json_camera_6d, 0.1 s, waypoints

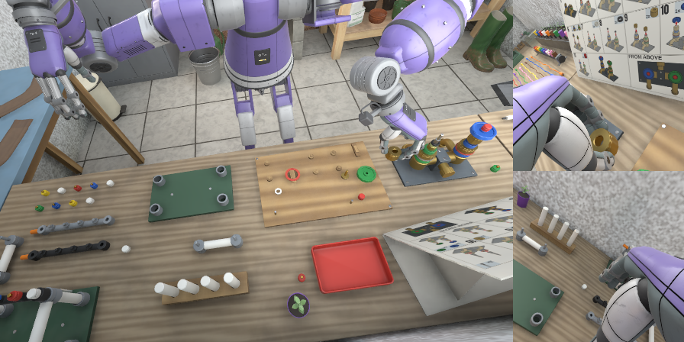R -391 -175 559, 10 52 85, 14 84 -53, 96, tips 15 -12 123, 21 106 124, 4 106 125, -13 107 122. L 343 -49 612, 10 52 85, -94 -22 25, 24, tips 15 -28 124, 23 -67 125, 6 -67 125, -10 -43 56. Base. Camera 663, -9 -52 -85
{"right": {"position": [-0.391, -0.175, 0.559], "rotation": [0.986, -0.168, -0.009, 0.138, 0.837, -0.529], "gripper": 0.096, "thumb": [0.015, -0.012, 0.123], "index": [0.021, 0.106, 0.124], "middle": [0.004, 0.106, 0.125], "ring": [-0.013, 0.107, 0.122]}, "left": {"position": [0.343, -0.049, 0.612], "rotation": [-0.312, 0.824, -0.473, -0.945, -0.216, 0.247], "gripper": 0.024, "thumb": [0.015, -0.028, 0.124], "index": [0.023, -0.067, 0.125], "middle": [0.006, -0.067, 0.125], "ring": [-0.010, -0.043, 0.056]}, "base": [0.000, 0.000, 0.000]}

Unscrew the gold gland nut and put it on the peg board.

{"right": {"position": [-0.390, -0.175, 0.559], "rotation": [0.986, -0.166, -0.006, 0.137, 0.837, -0.530], "gripper": 0.096, "thumb": [0.015, -0.012, 0.123], "index": [0.021, 0.106, 0.124], "middle": [0.004, 0.106, 0.125], "ring": [-0.013, 0.107, 0.122]}, "left": {"position": [0.300, -0.017, 0.639], "rotation": [-0.732, 0.612, -0.300, -0.676, -0.594, 0.436], "gripper": 0.009, "thumb": [0.017, -0.043, 0.119], "index": [0.022, -0.057, 0.123], "middle": [0.007, -0.060, 0.124], "ring": [-0.010, -0.042, 0.056]}, "base": [0.000, 0.000, 0.000]}
